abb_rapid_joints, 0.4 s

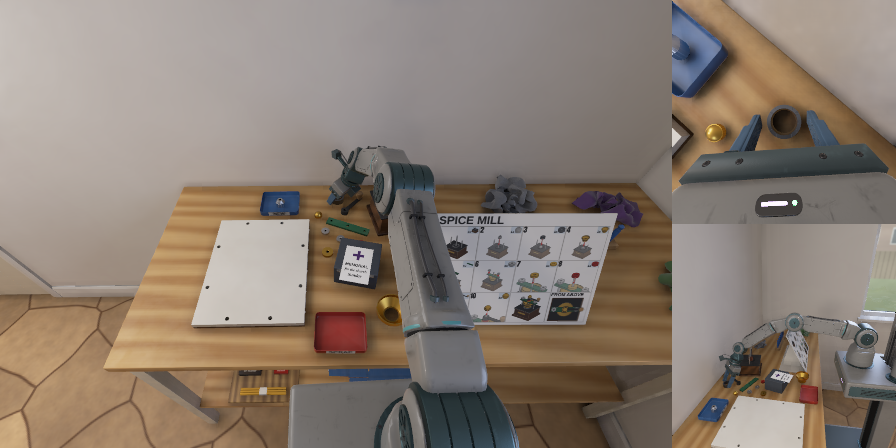R joints 1 77 10 49 15 36 125, 816 99 22, 32 31 -90, 69 -72 0, 64. Torso joints 592. Base. Head -3 49. Camera 2 146 801, 66 -3 -75, -5 -100 0
MoveAbsJ [1.3,76.8,9.7,48.9,14.6,36.3,125.3], vmax, fine, tool0;
g_MoveTo 64.1;
Set_torso [591.8];
Set_base [0.0,0.0,0.0];
Set_head [-2.9,48.7];

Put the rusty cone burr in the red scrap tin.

MoveAbsJ [1.4,68.2,7.7,57.1,15.9,35.2,129.5], vmax, fine, tool0;
